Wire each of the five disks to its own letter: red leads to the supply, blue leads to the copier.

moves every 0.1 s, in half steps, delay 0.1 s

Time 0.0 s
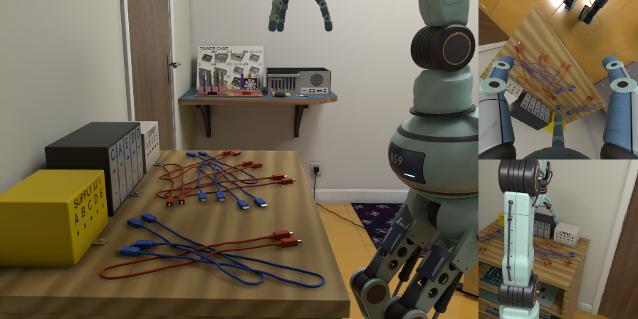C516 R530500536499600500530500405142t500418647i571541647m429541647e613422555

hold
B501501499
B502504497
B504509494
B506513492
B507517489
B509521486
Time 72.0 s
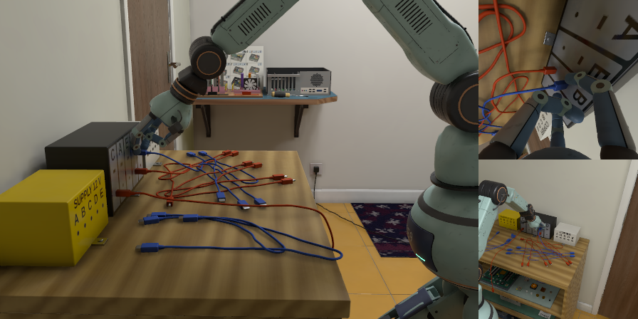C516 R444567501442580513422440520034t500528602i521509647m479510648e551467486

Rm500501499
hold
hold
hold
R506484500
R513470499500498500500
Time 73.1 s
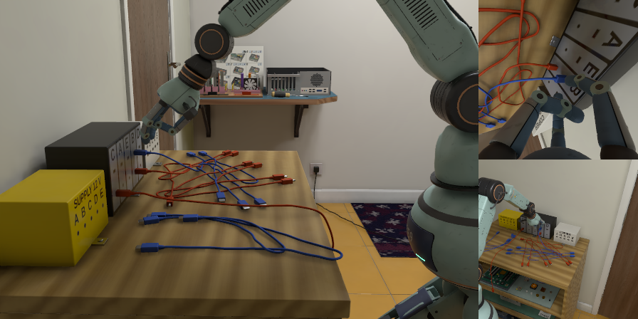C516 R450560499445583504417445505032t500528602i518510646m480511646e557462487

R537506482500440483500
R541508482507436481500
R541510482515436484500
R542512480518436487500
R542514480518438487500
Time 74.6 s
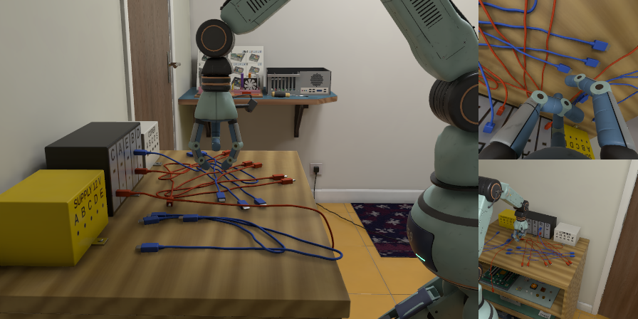C516 R485570483499600496510497401032t500528602i518510646m480511646e558461484

hold
hold
R497516501500498500500
R497534503
R496552505499496497500
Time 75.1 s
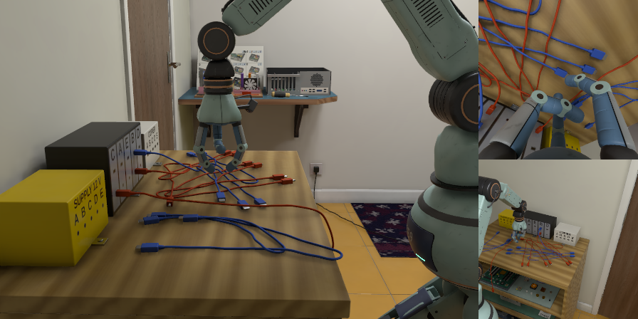C516 R486572483500600499517499401032t500528602i518510646m480511646e558461483

R495562507498496499500
R498556506500498500500
R500540504
R501520503
hold
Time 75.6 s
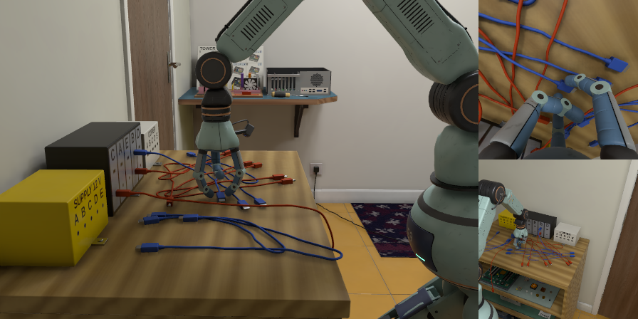C516 R485585484501600498519498402032t500528602i518510646m480511646e550467484

Rm500500501
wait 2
R500500500m501500501
hold
R500500500
R500500500
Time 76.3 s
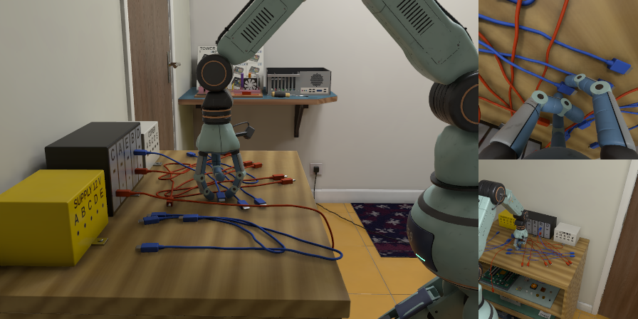C516 R485586484501600498519498402032t500528602i518510646m480511647e550467484

Rm500501499
hold
Ri492496501m503499499
Ri490495499m509494499
Ri489494498m509494500
Ri488493496m509494500
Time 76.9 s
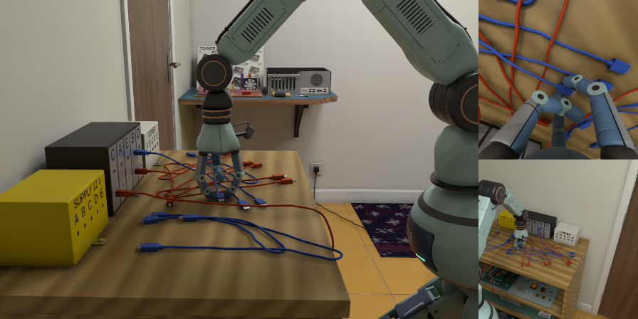C516 R485586484501600498519498402027t500528602i514508647m483510647e550467484

Ri487495495m510495499
Ri486497495m511495498
Rm513494496
Ri487500496
hold
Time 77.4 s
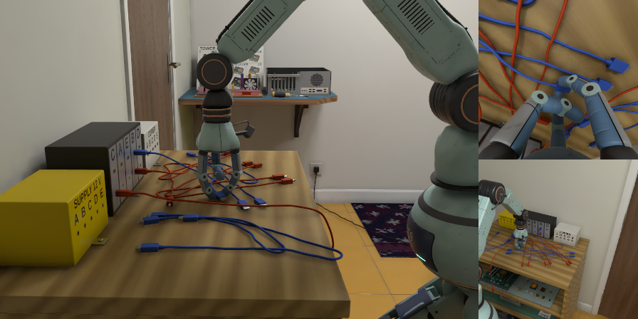C516 R485585484501600498519498402022t500528602i512502647m485508650e551467484

hold
R500488506
R498470512500502500500
R493460519500510500500
R490460526497524501500m513495495
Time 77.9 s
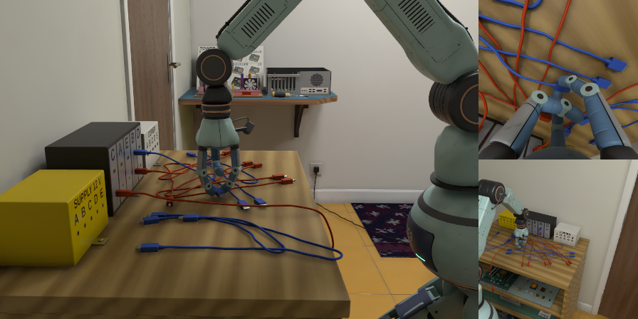C516 R485582485501600498519498402022t500528602i512502648m484507650e552466484

R488470532495544502500
R486480536495560502500m513495496
R486486537497566503500i488501496m513494496
R485490539497568503500
R484490541495568502500
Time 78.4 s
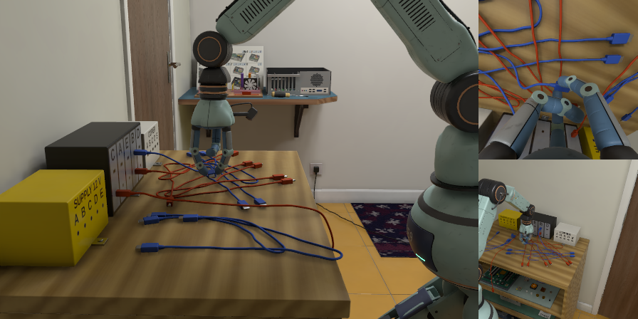C516 R481575494497600495475495403022t500528602i511501648m484507651e554464488

R485490544494568504500
R485492544496570505500
R484492541497570503500
R482490540495568502500
R484492541496568505500
